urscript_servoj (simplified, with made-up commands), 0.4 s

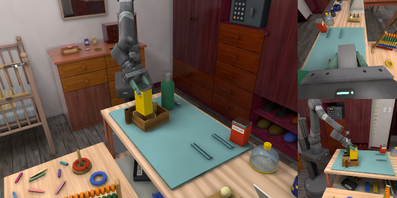R joints 6 27 89 57 33 -77, 632 6 994, 67 39 -64, 50 -87 0, 51. Torso joints 405. Camera 1601 -97 1468, -87 11 -47, 15 99 -4
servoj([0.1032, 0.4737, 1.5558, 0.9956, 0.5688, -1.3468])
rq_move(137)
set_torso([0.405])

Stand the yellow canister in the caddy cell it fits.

servoj([0.1247, 0.5391, 1.5763, 1.1274, 0.5476, -1.5129])
rq_move(156)
